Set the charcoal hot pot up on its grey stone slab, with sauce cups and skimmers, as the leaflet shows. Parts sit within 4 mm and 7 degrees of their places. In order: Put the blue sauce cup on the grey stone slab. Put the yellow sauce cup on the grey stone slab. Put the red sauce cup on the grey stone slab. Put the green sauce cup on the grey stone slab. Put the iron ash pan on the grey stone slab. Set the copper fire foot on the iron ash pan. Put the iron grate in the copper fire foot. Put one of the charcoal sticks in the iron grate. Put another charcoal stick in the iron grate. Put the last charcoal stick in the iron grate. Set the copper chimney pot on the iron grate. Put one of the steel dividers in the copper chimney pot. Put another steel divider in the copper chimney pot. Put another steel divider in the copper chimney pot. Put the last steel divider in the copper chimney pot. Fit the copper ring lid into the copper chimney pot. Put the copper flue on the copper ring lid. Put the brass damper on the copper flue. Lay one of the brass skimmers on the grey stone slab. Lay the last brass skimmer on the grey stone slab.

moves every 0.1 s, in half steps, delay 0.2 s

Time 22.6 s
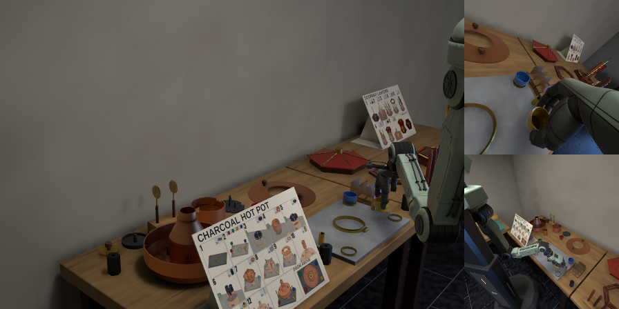C520 R643698679499600500517500599047t519521648i530588650m508588650r486552568e642664566

R524528503
R510518500500502498500
R502506500
hold
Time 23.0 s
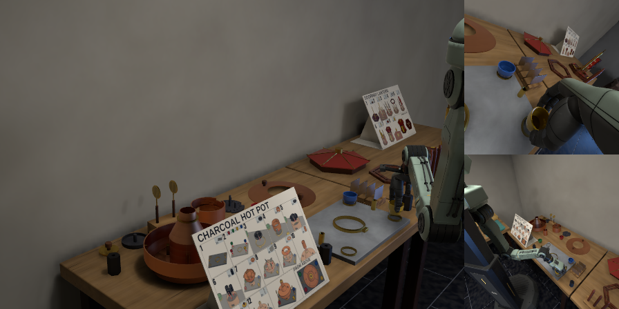C520 R652702680499600499520501598047t519521648i530588650m508588650r486552568e643664566

hold
R498508500502500498500t502513498m500493498
R496514500502500494500
R498516498
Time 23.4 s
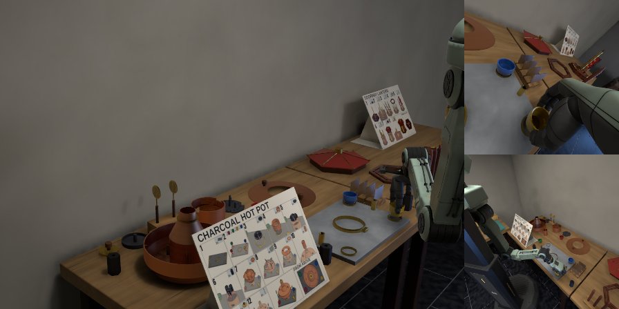C520 R652702680500600500521500598047t519521648i530588650m508588650r486552568e643664566

R500514498
R500512500
R500508500
hold
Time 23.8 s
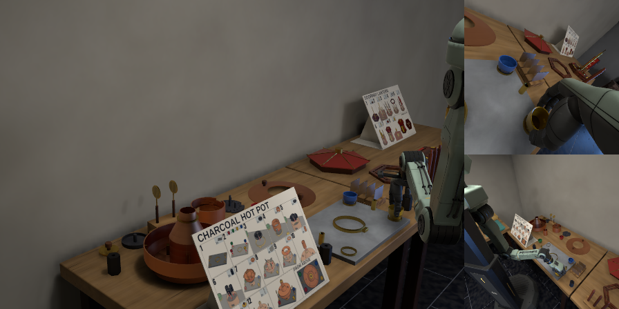C520 R652706680503600500521499598047t520521648i530588650m508588650r486552568e642664565

hold
Rt500506499i500497499m500497499
R500500500t500499500i500499500m500499500
Ri500501500m500501500
hold
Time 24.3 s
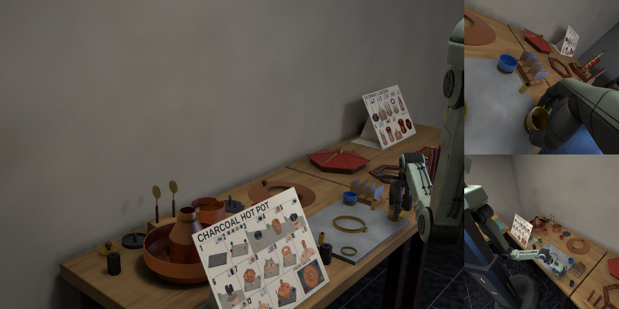C520 R652706680502600500521499598050t520519648i531589650m508589650r486552568e642664565

Rt500499500i500501500m500501500
Ri500502500m500501500
Rt500495500i500506500m500506500r500500501
R500496500t500493500i500510500m500510500r500498505
R498474500t500490500i500511500m500512500r500499506
R490452498500498500500t500491500i500510500m500510500r500499506
R458452493500492500500t500495500r500499506
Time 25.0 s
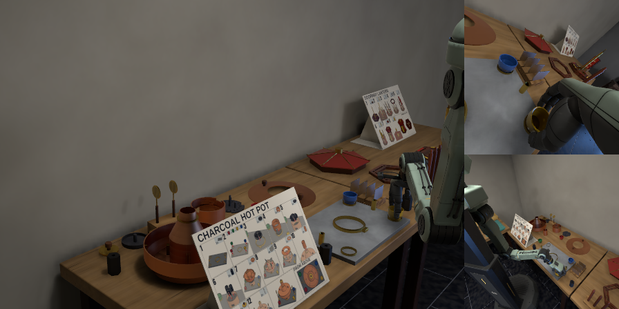C520 R652706680502600500521499598063t520514648i531597650m508597650r486551571e642664565

R422466487500488502500r500498505
R397482483500484502500r500498504
R385494480498482500500
R381500480498482500500
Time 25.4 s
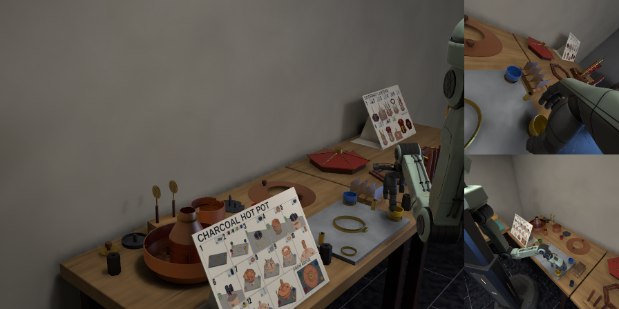C520 R637696678502600501512499599077t519508648i531604650m508604650r486549578e640664564

R381502482500482502500r500500501
R380502484500482504500
R380500488498482502500
R378500494498482502500
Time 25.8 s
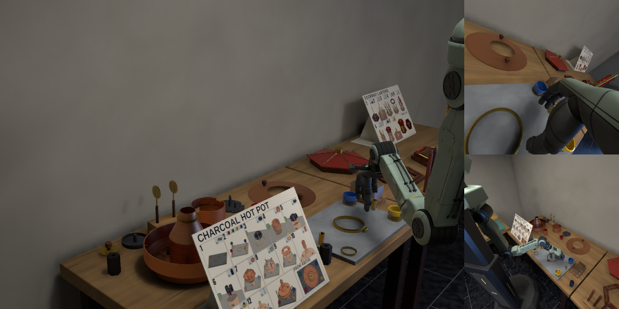C520 R614697674502600501501499600077t519508648i531604650m508604650r486548579e637664564

R378500500500482502500
R380500508500482504500
R379500514500482504500
R379500520500484502500
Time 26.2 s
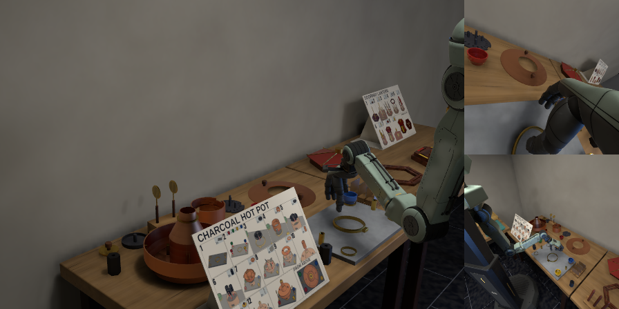C520 R584697674502600501486500599077t519508648i531604650m508604650r486549580e630662571

R381500524500484502500
R381500530500482502500
R385498534500482504500
R389498534500482504500
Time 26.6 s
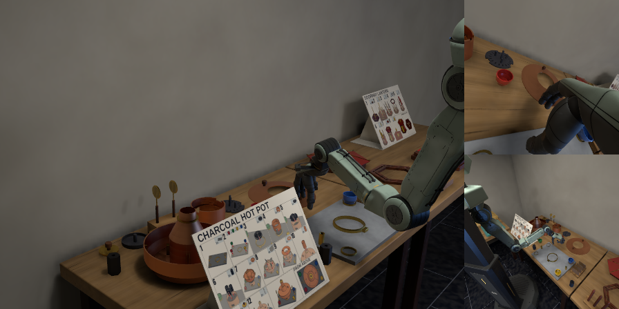C520 R561697678502600500475500597077t519508648i531604650m508604650r486549580e617657582

R395498532500484502500
R409500529502486502500
R423502525502488504500
R443508518502492504500
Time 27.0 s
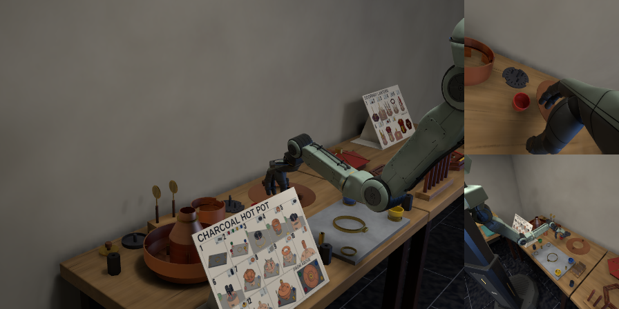C520 R537697686501600499463501593077t519508648i531604650m508604650r486549580e604647594

R461512515502494502500
R484510507
R496502504
hold
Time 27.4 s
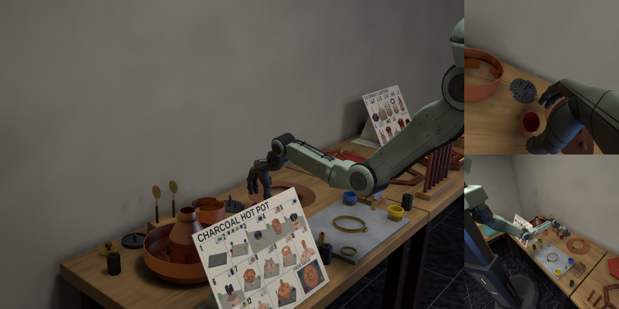C520 R526699689501600500457500590077t519508648i531604650m508604650r486549580e598641598

hold
R502520502t500503500i500498500m500498500
R504540502t500506500i500495500m500495500
R502544502i500495500
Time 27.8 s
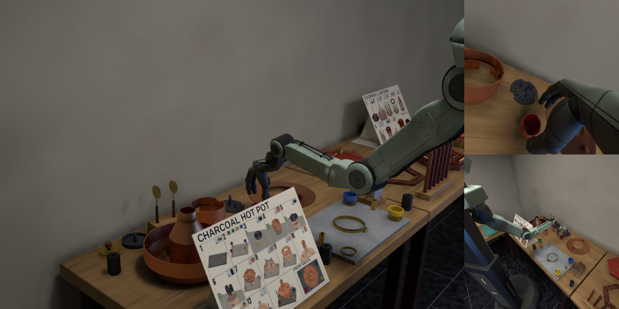C520 R526701690500600500457500590077t519508648i531604650m508604650r486549580e598641598

R500538500t500505500i500495500m500495500
R500528500t500505500i500495500m500495500
R500518500i500495500m500495500
R500508500t500504500i500495500m500495500
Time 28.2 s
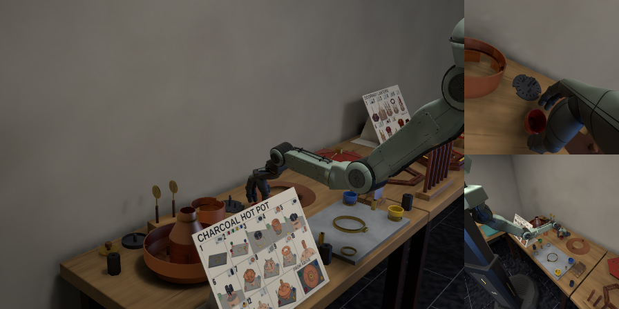C520 R526709690500600500457500590064t520515648i531598650m508598650r486549580e598641599

Rt500504500i500495500m500495500
Rt500504500i500495500m500495500
Rt500504500i500495500m500495500
Rt500504500i500495500m500495500
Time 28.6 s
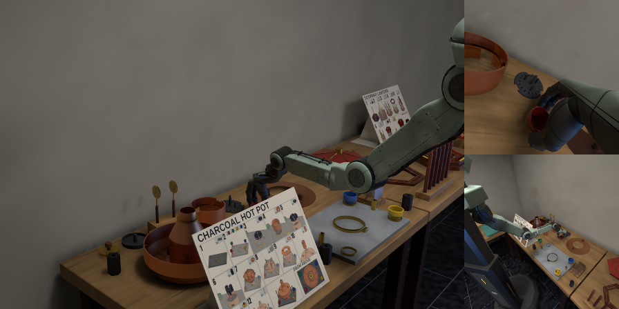C520 R526710690500600500457500590054t520519648i531592650m508592650r486549580e598641599

Rt500499500i500499500m500495500
Rt500502500i500499500m500499500
Rt500507499i500497499m500498499r500500498
R502496500500498500500t501514498i499495499m500496498r500500496
R502476498500496500500t501514498i499494499m500495498
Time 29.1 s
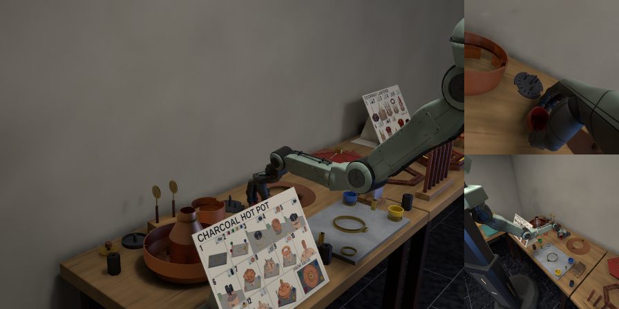C520 R526710690500600500457500590050t520519649i531589650m508588650r486549580e598641599

R506454492500492500500i499493499m500494498r500500496
R521448479500488500500r500500497
R535452467498486500500r500500497
R546458456498482500500m500494499r500501497
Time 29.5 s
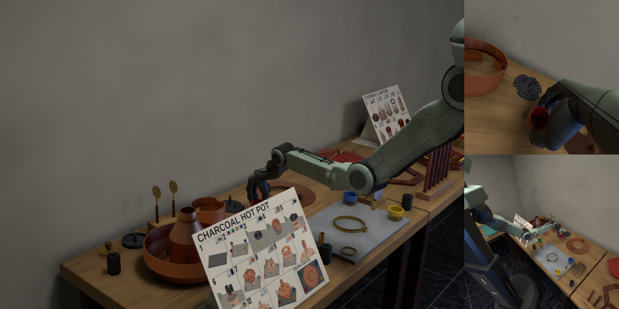C520 R528702688500600501452499588047t520521648i531589650m508588649r486549574e602644596

R556468444498480500500
R566478434498478500500r500501497
R573482426498476500500
R579486419498474498500t500513498r500501497
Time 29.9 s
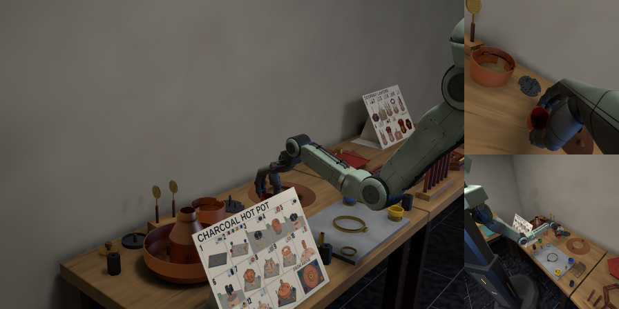C520 R538695678499600501441499581047t520521648i531589650m508588650r486550572e613654586

R583488417498472498500
R583488417498472498500
R583488417496472498500r500501499
R583488417496472498500
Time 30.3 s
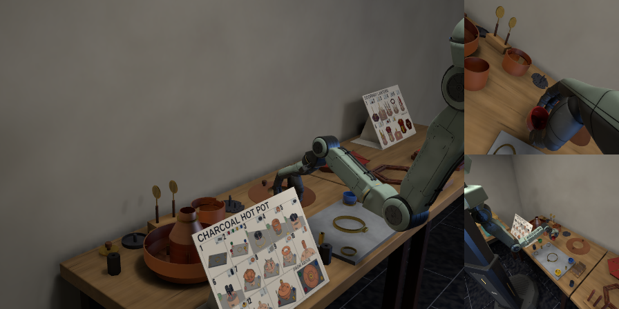C520 R557691658499600502425498566047t519521648i531589650m508588650r486551568e627661571

R583488417496472500500
R583488417496472500500
R583490417498474498500
R583496417498474498500
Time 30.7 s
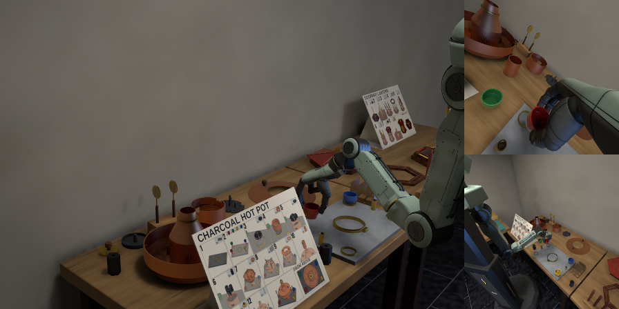C520 R575688639499600501413498549047t519521648i531589650m508588650r486551568e637665556

R577512423496474498500
R568528432496476498500
R550546450498478498500
R531556467498482498500
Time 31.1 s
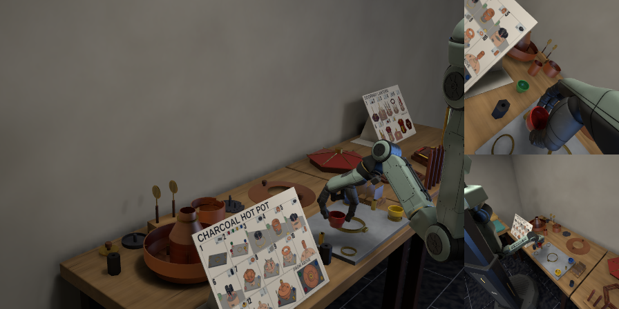C520 R590689624499600501406499533047t519521648i531589650m508588650r486551568e643665540

R517554483498488498500
R506544492498492498500
R502524498
hold
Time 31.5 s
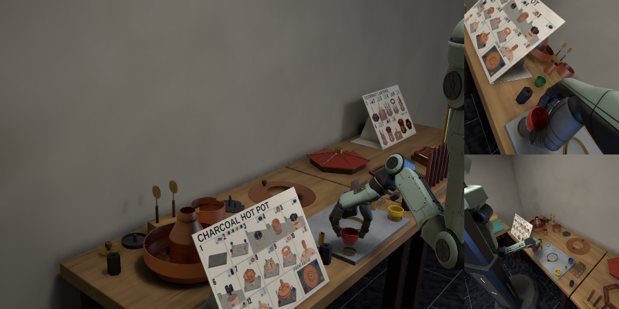C520 R596700618499600500402499522047t519521648i531589650m508588650r486551568e644664534

hold
hold
R500508502
R500518502
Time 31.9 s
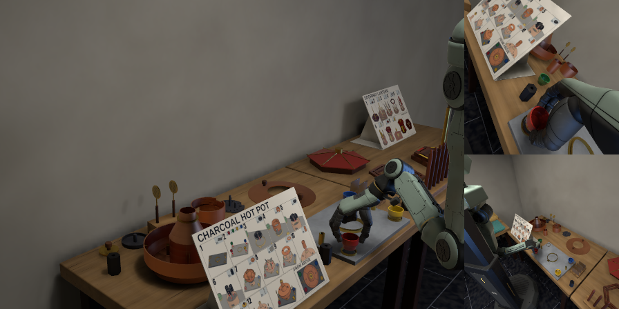C520 R596702618500600500402500521047t519521648i531589650m508588650r486551568e644664534

R500518502
R500514500502498500500
R500510498
R500506498
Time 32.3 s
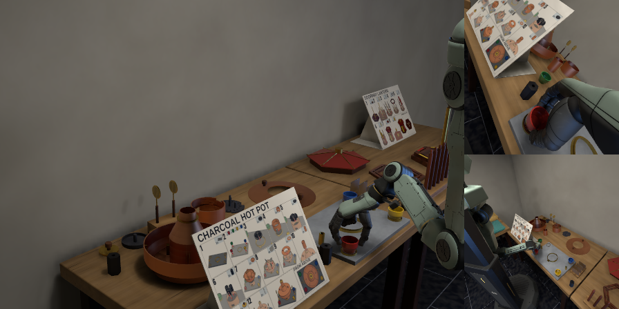C520 R596706618500600500402500520047t519521648i531589650m508588650r486551568e644664534

hold
R500502500
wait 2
R500500500t501510499i500495500m500495499
Rt500503500i500498500m500498500
Rt500499500i500501500m500501500
R500500500
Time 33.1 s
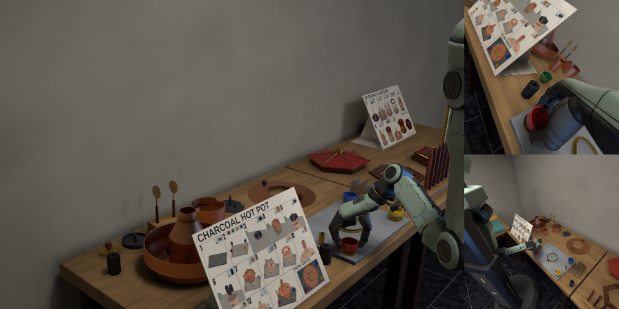C520 R596706618500600501402500520051t519519649i531590650m508589650r486551568e644664533

Rt500499500i500501500m500501500
Ri500501500m500501500
Rt500497500i500503500m500503500
R500496500t500493500i500507500m500509500r500499503
R500476500t500491500i500510500m500511500r500498507
R494456500t500490500i500511500m500512500r500497508
R468452503500498500500i500508500r500498508
R438458506498494500500t500497500
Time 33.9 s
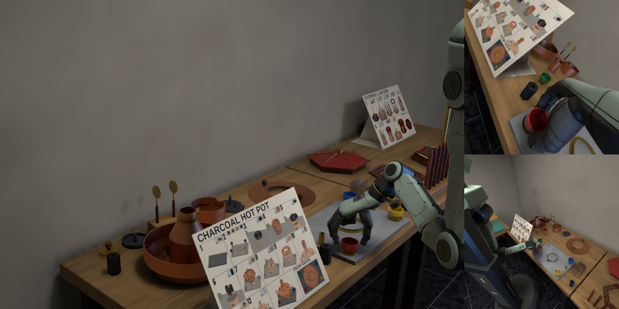C520 R596701618500600501402500520070t519511649i531600650m508601650r486549574e644664534

R414470507498494500500r500500503
R398480507500494500500r500500502
R390484506500492502500
R390486506500492502500
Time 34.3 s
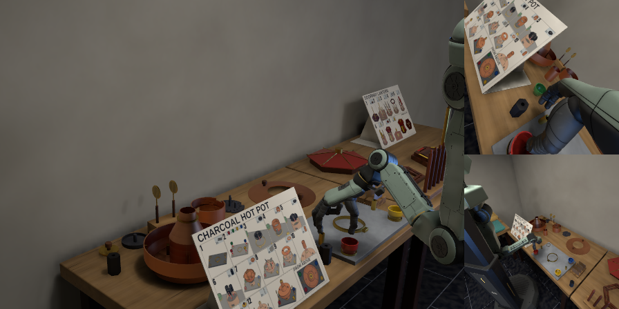C520 R578694619501600500401501516077t519508649i531604650m508604650r486548579e642665545

R396488506500492502500
R406494507500494502500
R422508505500494504500
R440524504
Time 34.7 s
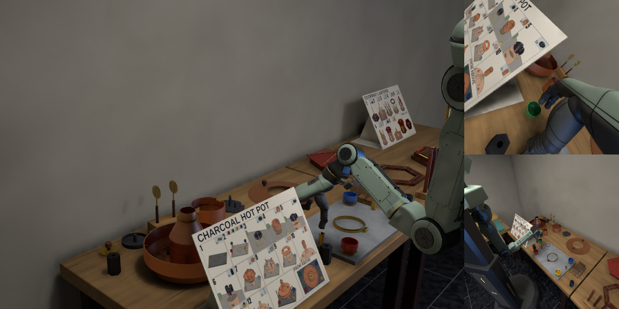C520 R555692621501600500401501510077t519508649i531604650m508604650r486548580e634664558

R462532503500496502500
R482534501
R496522500
hold
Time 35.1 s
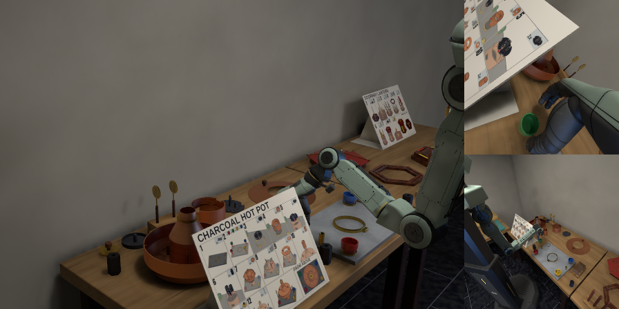C520 R546699622501600500400501507077t519508649i531604650m508604650r486548580e630664562

R500500500
hold
R500504500t500502500i500499500m500498500
R500520500t500506500i500495500m500495500
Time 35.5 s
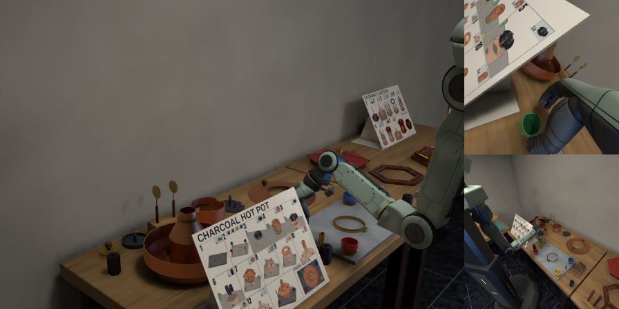C520 R546699622500600500400500507077t519508649i531604650m508604650r486548580e630664561

R500538500
R500544500t500505500i500495500m500495500
R500540500t500504500i500495500m500495500
R500530500t500504500i500495500m500495500
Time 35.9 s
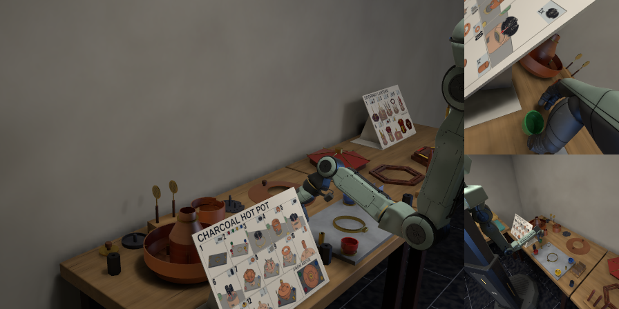C520 R546706622500600500400500507067t519513649i531600650m508600650r486548580e631664560

R500518500t500504500i500495500m500494500
R500508500t500504500i500495500m500494500
R500502500t500504500i500495500m500494500
Rt500504500i500495500m500494500
